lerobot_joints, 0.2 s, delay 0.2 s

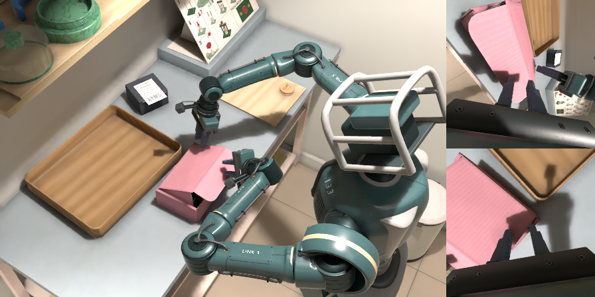R joints 96 32 -107 76 103 -67 -6, 573 -154 980, 9 19 -98, 73 -69 -7, 34. L joints 78 16 -93 120 28 -84 155, 436 -63 1019, 70 -29 -65, 44 -55 71, 24. Torso joints 446. Base. Camera 63 827 2290, 25 -58 -77, -91 -42 1
{"right_j1.pos": 95.7, "right_j2.pos": 31.8, "right_j3.pos": -106.7, "right_j4.pos": 75.5, "right_j5.pos": 103.3, "right_j6.pos": -66.9, "right_j7.pos": -5.6, "right_grip.pos": 31, "left_j1.pos": 77.9, "left_j2.pos": 15.6, "left_j3.pos": -92.7, "left_j4.pos": 120.0, "left_j5.pos": 28.1, "left_j6.pos": -84.3, "left_j7.pos": 154.5, "left_grip.pos": 22, "t1.pos": 445.7, "forward.pos": 0.0, "left.pos": 0.0, "turn_left.pos": 0.0}

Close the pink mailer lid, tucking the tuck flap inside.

{"right_j1.pos": 93.2, "right_j2.pos": 40.1, "right_j3.pos": -103.5, "right_j4.pos": 80.4, "right_j5.pos": 105.4, "right_j6.pos": -65.5, "right_j7.pos": -31.1, "right_grip.pos": 40, "left_j1.pos": 61.5, "left_j2.pos": 19.7, "left_j3.pos": -89.3, "left_j4.pos": 126.7, "left_j5.pos": 6.6, "left_j6.pos": -82.4, "left_j7.pos": 161.9, "left_grip.pos": 27, "t1.pos": 445.5, "forward.pos": -0.1, "left.pos": 0.0, "turn_left.pos": 0.0}
